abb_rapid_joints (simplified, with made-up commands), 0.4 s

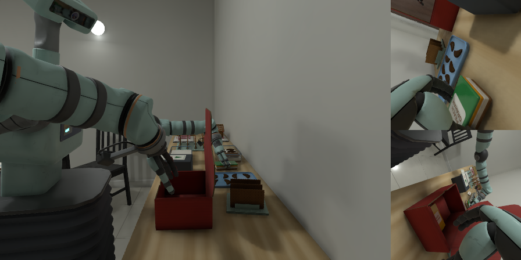R joints 22 102 -23 140 106 -33 -35, 371 -235 153, 41 1 -91, 12 99 6, 66, tips 12 0 105, 18 79 106, 4 79 105. L joints 59 34 -14 37 111 -92 -87, 653 279 22, 41 -10 -90, 11 99 -6, 52, tips 13 -7 104, 18 -71 106, 3 -72 105. Torso joints 237. Base. Camera 341 -750 347, 16 97 -15, 99 -17 -1
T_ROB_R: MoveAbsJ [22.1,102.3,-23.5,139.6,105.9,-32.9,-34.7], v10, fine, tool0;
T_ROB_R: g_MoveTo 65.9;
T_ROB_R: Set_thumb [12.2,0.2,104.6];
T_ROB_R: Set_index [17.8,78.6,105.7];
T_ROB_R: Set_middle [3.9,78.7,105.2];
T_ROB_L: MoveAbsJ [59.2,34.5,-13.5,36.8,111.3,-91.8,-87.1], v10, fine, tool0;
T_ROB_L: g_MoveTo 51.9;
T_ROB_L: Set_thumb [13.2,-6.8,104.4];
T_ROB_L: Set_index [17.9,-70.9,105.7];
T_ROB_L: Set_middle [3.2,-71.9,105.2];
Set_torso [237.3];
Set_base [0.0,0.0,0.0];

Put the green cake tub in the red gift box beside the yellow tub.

T_ROB_R: MoveAbsJ [22.0,102.4,-23.5,139.7,105.9,-32.8,-34.6], v10, fine, tool0;
T_ROB_R: Set_thumb [12.2,-0.1,104.6];
T_ROB_R: Set_index [17.7,78.8,105.7];
T_ROB_R: Set_middle [3.9,78.8,105.3];
T_ROB_L: MoveAbsJ [57.0,37.1,-13.4,45.3,112.7,-94.1,-80.2], v100, fine, tool0;
T_ROB_L: g_MoveTo 37.3;
T_ROB_L: Set_thumb [13.4,-17.7,104.6];
T_ROB_L: Set_index [17.7,-64.8,105.6];
T_ROB_L: Set_middle [3.3,-67.0,104.8];
Set_base [-0.2,0.1,0.0];
